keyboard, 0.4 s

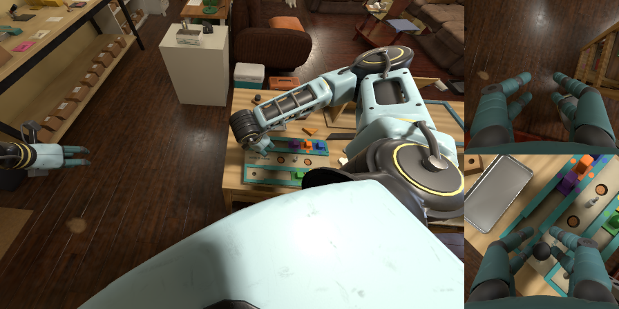R 118 505 323, 39 87 32, 61 2 -79, 22, tips 19 -19 132, 19 19 131, -19 22 132, -19 -21 132. L -494 439 226, -7 91 42, 99 0 17, 32, tips 19 24 131, 19 -23 131, -19 -24 131, -19 24 131. Base. Camera 605, 0 88 48, 100 0 0

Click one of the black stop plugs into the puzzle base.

R> a13 f13 s60 e6 middle 0 -1 -1 ring 0 2 -1
